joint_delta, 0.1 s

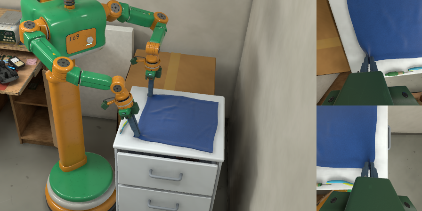R joints 75 0 -94 53 -105 59 -164, 476 38 23, 25 22 -94, 65 -76 0, 4. L joints 43 67 -59 121 68 -87 91, 297 237 24, -1 0 -100, 66 -75 0, 4. Torso joints 804. Camera 1428 -646 1085, -61 50 -62, 61 79 5

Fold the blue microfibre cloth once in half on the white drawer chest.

R532541504589492519549502 L524521522544529467520501
